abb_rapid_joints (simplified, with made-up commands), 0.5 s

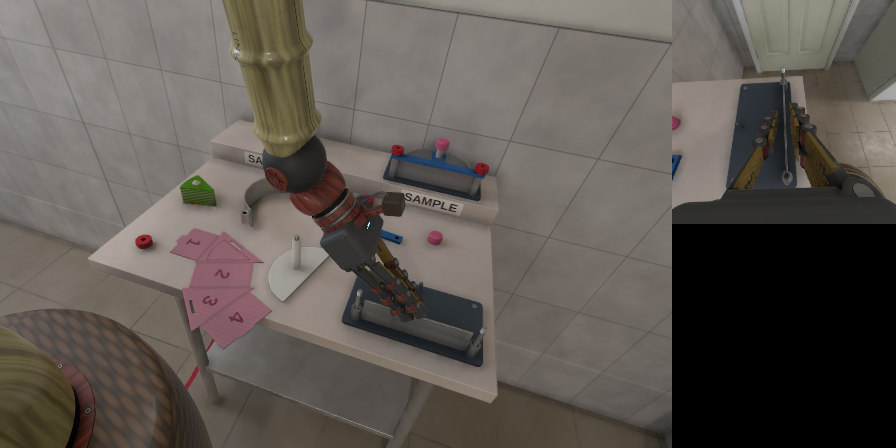R joints 5 16 30 121 81 -41 162, 475 -221 85, 21 -67 -72, -96 -29 -1, 19. Torso joints 256. Camera 111 -290 515, 66 39 -64, 57 -82 8
MoveAbsJ [5.4,15.6,30.2,121.0,81.1,-40.7,161.9], v10, fine, tool0;
g_MoveTo 19.0;
Set_torso [255.7];

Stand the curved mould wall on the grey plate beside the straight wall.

MoveAbsJ [-6.4,11.8,26.0,124.2,91.7,-41.9,154.6], v200, fine, tool0;
g_MoveTo 36.0;
